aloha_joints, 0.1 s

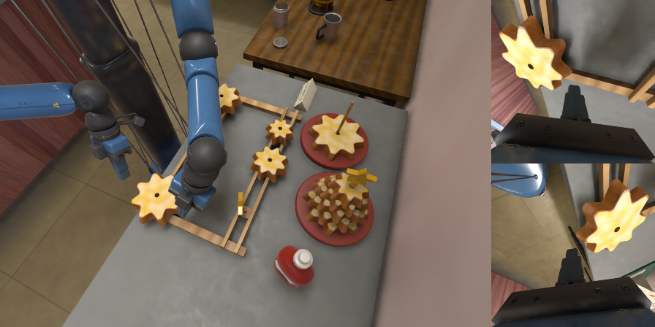R joints -46 -50 136 -26 -89 132, 186 -246 92, 29 -33 -90, 96 14 26, 0. L joints -43 23 74 25 -87 -34, 398 -214 92, -18 -41 -90, 95 15 -26, 0. Torso joints 828. Base. Camera 661 -264 712, -32 36 -88, 78 62 -3
[-0.759, 0.394, 1.289, 0.433, -1.523, -0.594, 0.00, -0.809, -0.873, 2.374, -0.454, -1.548, 2.302, 0.00, 0.828, 0.000, 0.000, 0.000]

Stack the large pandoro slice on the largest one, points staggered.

[-0.758, 0.392, 1.201, 0.437, -1.441, -0.634, 0.00, -0.804, -0.842, 2.274, -0.456, -1.484, 2.326, 0.00, 0.828, 0.000, 0.000, 0.000]
